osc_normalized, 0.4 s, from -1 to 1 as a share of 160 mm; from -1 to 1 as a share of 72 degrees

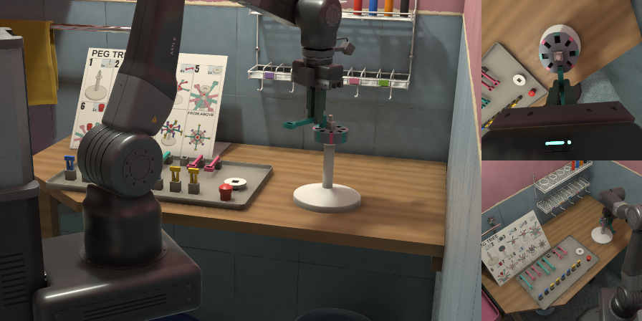R 530 84 210, 0 0 -100, 26 -97 0, 9. Base. Camera -300 -1207 609, 43 85 -31, 90 -45 1

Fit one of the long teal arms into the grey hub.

[-0.002, 0.000, -0.013, 0.000, 0.000, 0.000, 0.99, 0.000, 0.000, 0.000]
